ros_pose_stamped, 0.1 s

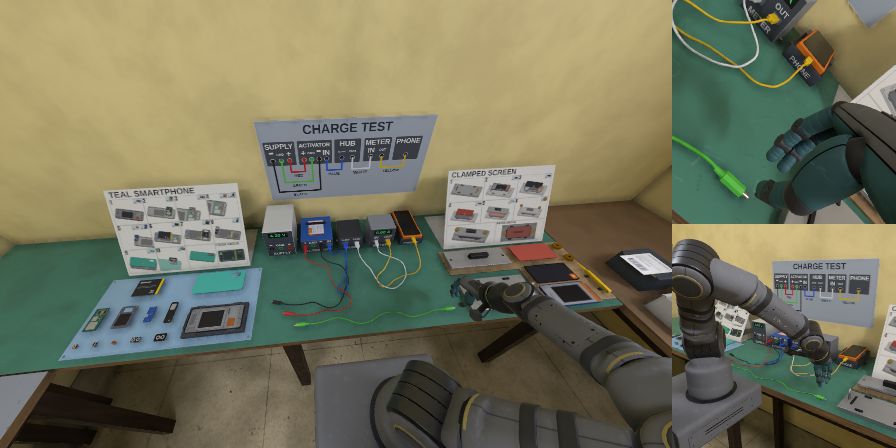R 305 -244 69, 0 0 -100, 100 2 0, 17, tips 13 25 104, 21 54 105, 6 54 106. Base. Head -6 44. Camera 20 149 689, 72 -7 -69, -10 -99 0
pose: {position: {x: 0.3048, y: -0.2440, z: 0.0688}, orientation: {x: -0.699, y: -0.715, z: -0.003, w: 0.000}}
gripper: {position: 0.0170}
thumb: {thumb_x: 0.0131, thumb_y: 0.0245, thumb_z: 0.1045}
index: {index_x: 0.0205, index_y: 0.0539, index_z: 0.1054}
middle: {middle_x: 0.0059, middle_y: 0.0544, middle_z: 0.1056}
base: {forward: 0.0000, left: 0.0000, turn_left: 0.000}
head: {pan: -0.101, tilt: 0.769}

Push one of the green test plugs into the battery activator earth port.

pose: {position: {x: 0.3053, y: -0.2436, z: 0.0694}, orientation: {x: -0.702, y: -0.712, z: -0.001, w: -0.002}}
gripper: {position: 0.0172}
thumb: {thumb_x: 0.0131, thumb_y: 0.0247, thumb_z: 0.1045}
index: {index_x: 0.0205, index_y: 0.0540, index_z: 0.1054}
middle: {middle_x: 0.0058, middle_y: 0.0541, middle_z: 0.1055}
base: {forward: 0.0002, left: 0.0000, turn_left: 0.000}
